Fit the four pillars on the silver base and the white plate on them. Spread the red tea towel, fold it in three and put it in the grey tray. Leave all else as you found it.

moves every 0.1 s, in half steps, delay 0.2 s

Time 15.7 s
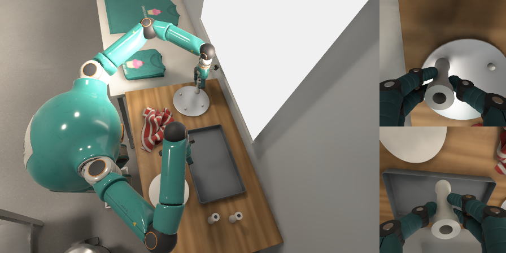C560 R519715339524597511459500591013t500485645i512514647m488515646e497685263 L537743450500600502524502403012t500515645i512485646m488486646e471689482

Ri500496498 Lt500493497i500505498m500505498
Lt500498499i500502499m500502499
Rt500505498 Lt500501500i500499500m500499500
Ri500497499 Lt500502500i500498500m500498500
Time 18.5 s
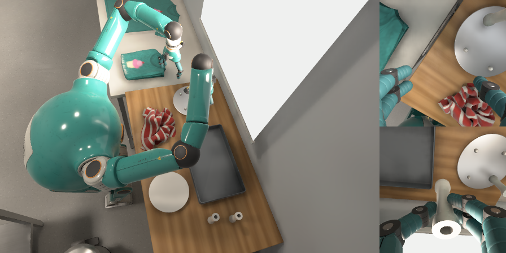C560 R541703403523597510459501591013t500485645i512514646m488516647e512674333 L495721451501600501579500439083t500551646i512451647m488450647e438680499

R526542572 L418502501500462500500
R518564541e502528528 L420502499498464500500
R507580514e521532489 L424502500498466502500
R502586500e529536476 L440502498500472502500
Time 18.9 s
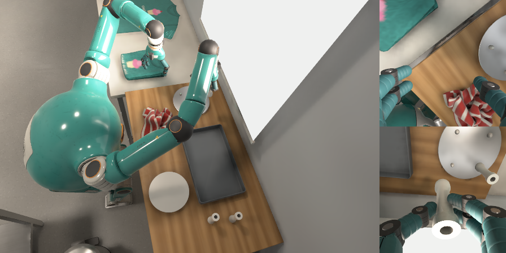C560 R546709420523597510459500591013t500485645i512514646m488516647e508679349 L476721451501600501593499464083t500551646i512451647m488450647e424683503

R502586498 L460502500500482502500
R500570500 L480500501500490502500
R500552500
R500526500
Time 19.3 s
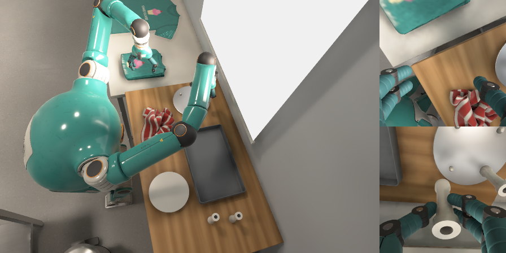C560 R547725421524597510459500591013t500485645i512514646m488516647e513685345 L465722451501600500598499480083t500551646i512451647m488450647e418685505

hold
hold
hold
hold
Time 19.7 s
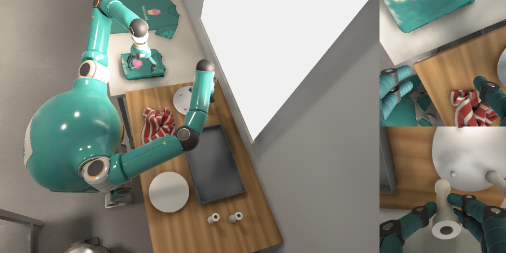C560 R547732421524597511459500591013t500485645i512514646m488516647e515688344 L464722451500600500598500482083t500551646i512451647m488450647e417685505

R493514514500500504500
R489526525502500508500
R489532525501500510500
R493530518502500506500
R496528508502500502500
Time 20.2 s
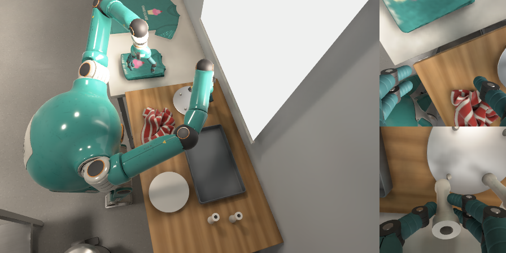C560 R545735424521597511459498591013t500485645i512514646m488516647e514690346 L464722451500600500598500482083t500551646i512451647m488450647e417685505

R498528502
R500526500
R500524500
R500516500
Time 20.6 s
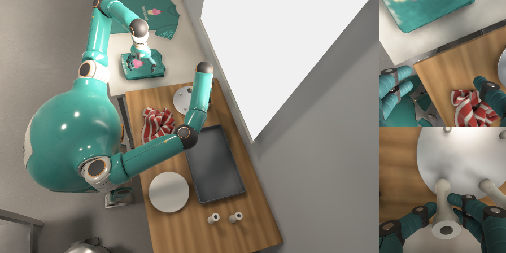C560 R544742426518598512459496591013t500485645i512514646m488516647e515694348 L464722451500600500598500482083t500551646i512451647m488450647e417685505

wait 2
Rt500504499m500496498
Rt500501500i500499500m500499500
Rt500499500i500501500m500501500
Rt500498500i500502500m500502500
Rt500497500i500504500m500503500
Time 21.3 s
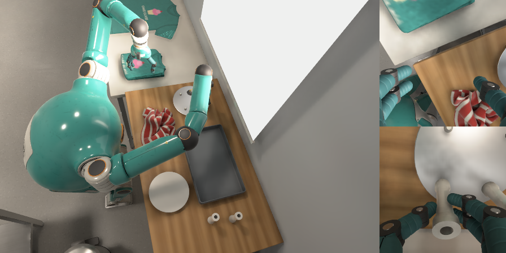C560 R544745426518598512459496591014t500484646i512514647m488516647e516696347 L464722451500600500598500482083t500551646i512451647m488450647e417685505

Rt500496500i500505500m500504500
Rt500488500i500513500m500512500
hold
Rm500508500
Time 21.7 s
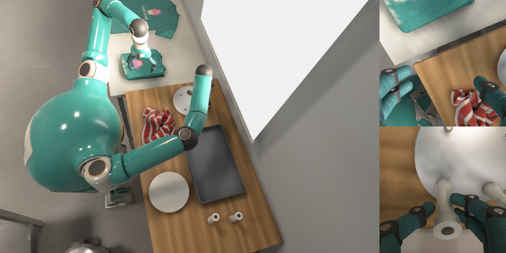C560 R544745426518598512459496591022t500480646i512519647m488520647e516696347 L464722451500600500598500482083t500551646i512451647m488450647e417685505

hold
hold
Rt500499500
R500496500t500496500i500504500m500504500
R500474500t500492500i500507500m500507500e494480504
